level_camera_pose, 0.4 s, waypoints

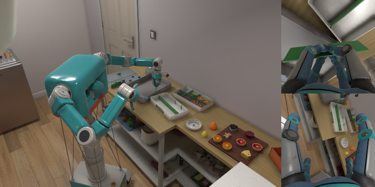R -54 762 1152, 18 64 75, 97 4 -26, 126, tips 0 -73 123, 72 0 123, 0 72 123, -72 0 123. L 109 1037 1737, -3 100 -1, 55 1 -84, 1, tips 0 7 121, 7 0 122, 0 -7 122, -7 0 122. Base. Camera 1172, -2 54 84, 100 3 0
R487691538518564575597504474126t500500500i500500500m500500500r500500500 L527759684497600499555501416001t500500500i500500500m500500500r500500500 B500500500

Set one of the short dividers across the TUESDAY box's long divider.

L539761665492600496509496400000t500480485i469500473m500530474r531500473
